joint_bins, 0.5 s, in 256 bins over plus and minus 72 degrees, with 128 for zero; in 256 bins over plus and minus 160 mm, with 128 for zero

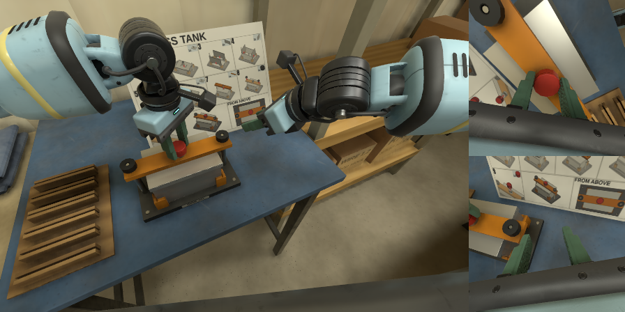R joints 124 46 -102 117 -114 42 39, 548 -88 151, 52 52 -68, 71 -71 0, 47. L joints 119 26 -88 97 -86 93 -48, 497 92 130, 0 0 -100, -87 48 0, 36. Torso joints 427. Base. Head -5 50. Camera 179 -7 466, 64 -6 -77, -9 -100 0

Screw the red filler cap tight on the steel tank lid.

128 128 128 128 128 128 128 108 126 128 131 128 126 130 23 61 128 128 128 128 128 128
